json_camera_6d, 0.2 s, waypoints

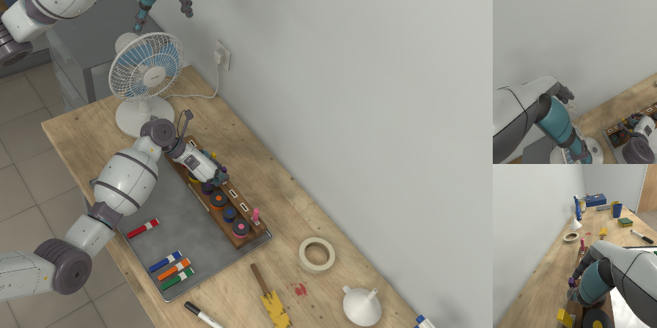R -79 24 1568, 45 18 88, 52 74 -42, 11, tips 21 36 154, 23 79 155, 9 54 88. L -208 -367 1245, -12 60 79, -80 42 -44, 119, tips 21 14 152, 30 -130 154, 6 -130 154. Base. Camera 1371, 12 -60 -79
{"right": {"position": [-0.079, 0.024, 1.568], "rotation": [0.726, -0.644, -0.239, 0.522, 0.744, -0.418], "gripper": 0.011, "thumb": [0.021, 0.036, 0.154], "index": [0.023, 0.079, 0.155], "middle": [0.009, 0.054, 0.088]}, "left": {"position": [-0.208, -0.367, 1.245], "rotation": [0.594, 0.680, -0.430, -0.795, 0.417, -0.440], "gripper": 0.119, "thumb": [0.021, 0.014, 0.152], "index": [0.030, -0.130, 0.154], "middle": [0.006, -0.130, 0.154]}, "base": [0.000, 0.000, 0.000]}

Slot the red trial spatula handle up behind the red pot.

{"right": {"position": [-0.079, 0.024, 1.568], "rotation": [0.726, -0.644, -0.239, 0.522, 0.744, -0.418], "gripper": 0.009, "thumb": [0.021, 0.037, 0.154], "index": [0.023, 0.079, 0.155], "middle": [0.009, 0.055, 0.089]}, "left": {"position": [-0.208, -0.368, 1.245], "rotation": [0.595, 0.681, -0.427, -0.795, 0.420, -0.437], "gripper": 0.119, "thumb": [0.021, 0.013, 0.152], "index": [0.030, -0.130, 0.154], "middle": [0.006, -0.130, 0.154]}, "base": [0.000, 0.000, -0.001]}
